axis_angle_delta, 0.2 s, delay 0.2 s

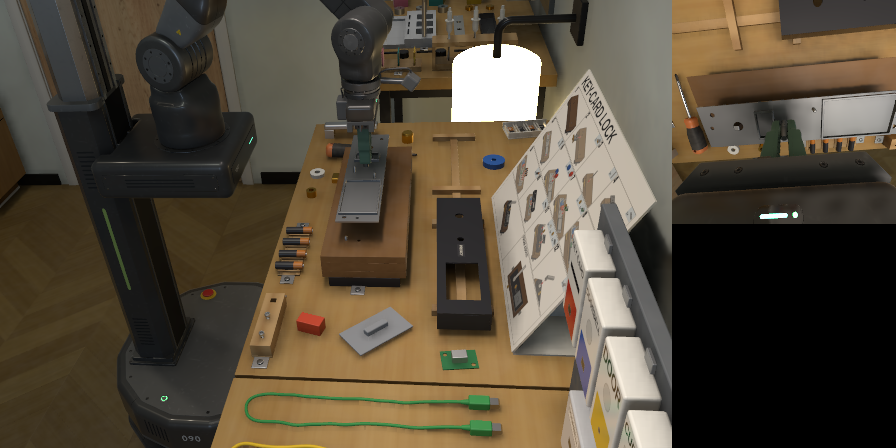R 461 -188 134, 0 0 -100, 0 -100 0, 10. Camera 584 -1263 721, -14 81 -56, 99 12 -8

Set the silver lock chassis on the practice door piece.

position: 0.0 0.0 -0.9; rotation: -1.00 -0.08 -0.06 0.2; gripper: 0.0
